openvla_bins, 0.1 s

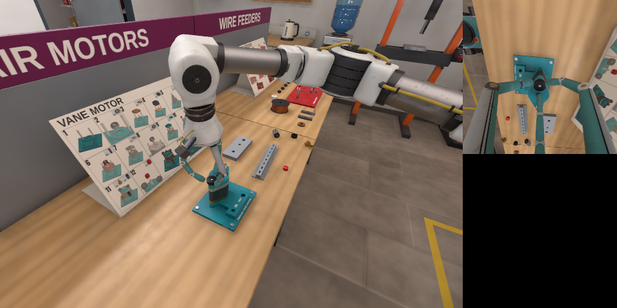R -53 62 573, 4 70 71, -60 -55 57, 34, tips 0 -24 200, 20 11 199, -20 12 200. Base. Camera 1377, 4 -79 -61

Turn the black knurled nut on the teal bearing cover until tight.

128 129 129 126 98 97 41 128 130 128 127 127 129 130 127 128 128 128 128
